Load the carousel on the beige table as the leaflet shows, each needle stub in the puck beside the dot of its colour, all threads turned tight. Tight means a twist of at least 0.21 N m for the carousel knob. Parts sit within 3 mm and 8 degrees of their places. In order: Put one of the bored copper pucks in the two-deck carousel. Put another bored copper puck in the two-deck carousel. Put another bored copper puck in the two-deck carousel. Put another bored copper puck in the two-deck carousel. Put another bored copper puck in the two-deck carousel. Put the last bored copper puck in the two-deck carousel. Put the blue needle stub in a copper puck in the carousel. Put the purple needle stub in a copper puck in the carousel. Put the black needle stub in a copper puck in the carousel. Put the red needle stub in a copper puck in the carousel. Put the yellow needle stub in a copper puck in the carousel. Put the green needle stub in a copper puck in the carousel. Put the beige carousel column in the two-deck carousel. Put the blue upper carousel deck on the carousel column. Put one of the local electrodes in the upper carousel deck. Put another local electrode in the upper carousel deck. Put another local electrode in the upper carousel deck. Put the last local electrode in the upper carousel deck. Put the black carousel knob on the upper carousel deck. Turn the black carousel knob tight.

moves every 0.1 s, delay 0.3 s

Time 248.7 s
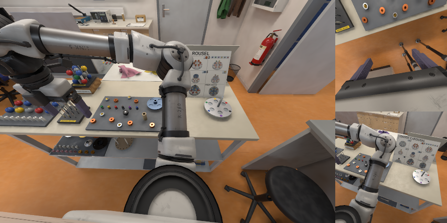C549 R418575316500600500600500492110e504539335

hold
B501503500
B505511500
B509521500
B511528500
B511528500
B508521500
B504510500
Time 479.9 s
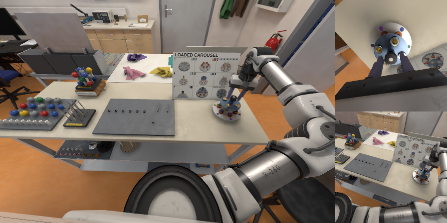C549 R591606368499600501400499499044e583558278

hold
hold
R500500500500501500460
R500500500500501500460
R500500500500500500460
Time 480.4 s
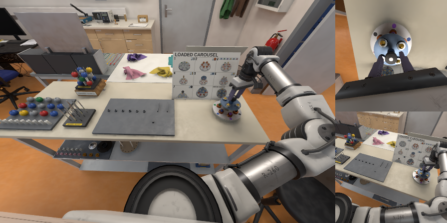C549 R593609365499600500406500466044e586563276

hold
R500500500500500500468
hold
R500500500500504500500
R500500500500523500500
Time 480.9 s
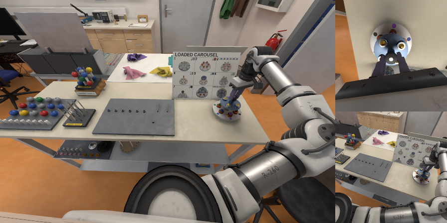C549 R593609365499600500406500467031e586563276

R500500500500544500500
R500500500500555500500
R500500500500557500500
R500500500500558500500
R500500500500558500500
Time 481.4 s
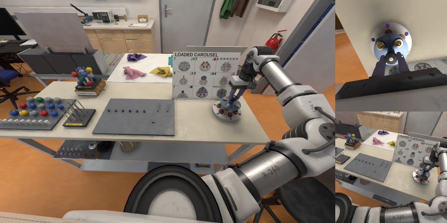C549 R593609365499600501401499517031e586561275

R500500500500558500500
R500500500500558500500
R500500500500558500500
R500500500500558500500
R500500500500558501500
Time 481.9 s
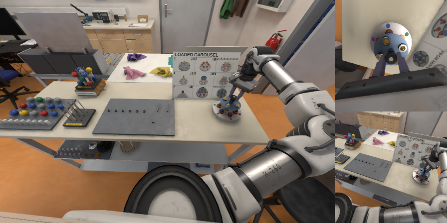C549 R593609365500600501473499596031e585558275

R500500500500558501500
R500500500500558500500
R500500500500555500500
R500500500500536500500
hold
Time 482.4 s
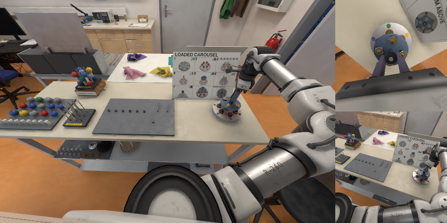C549 R593609365500600501560500580031e584554275

R500500500500503500500
hold
R500500500500503500500
R500500500500511500500
R500500500500518500500
R500500500500514500500
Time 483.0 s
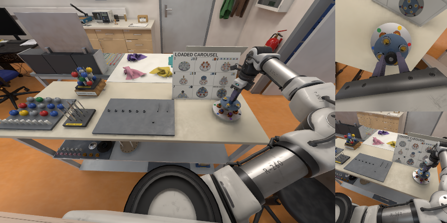C549 R593609365500600501582500557030e584552275

hold
hold
R500500500500502500536
hold
hold
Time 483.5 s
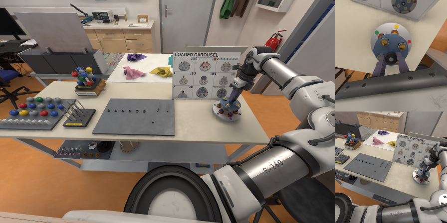C549 R593609365500600501590500544030e583552275

hold
hold
hold
hold
R500496500
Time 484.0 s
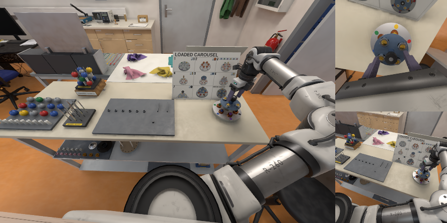C549 R593609365500600501590500543066e583552275

R500490499
R499480499
R498472497
R494466491
R491464485
R490469483
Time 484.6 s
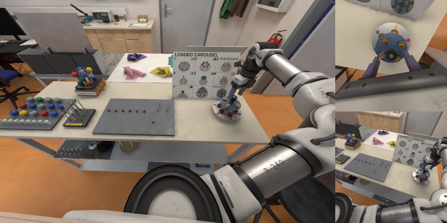C549 R593600364500600501590500543066e582548274

R490476485
R493485489
R495491493
R498496497
hold
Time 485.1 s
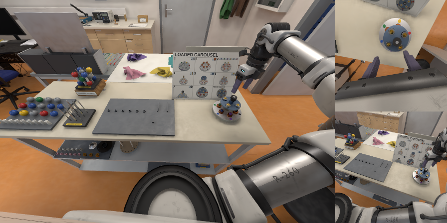C549 R588588358500600501590499543066e581540267

R500500500
hold
hold
hold
hold
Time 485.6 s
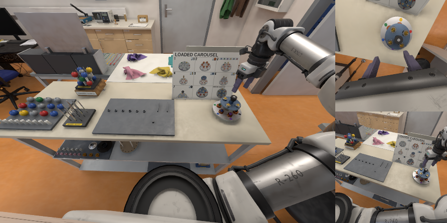C549 R588587357500600501590500543066e581539267

hold
hold
hold
hold
hold
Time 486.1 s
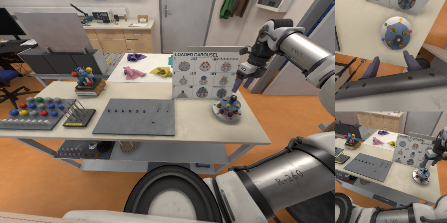C549 R588587357500600501590500543066e581539267

done
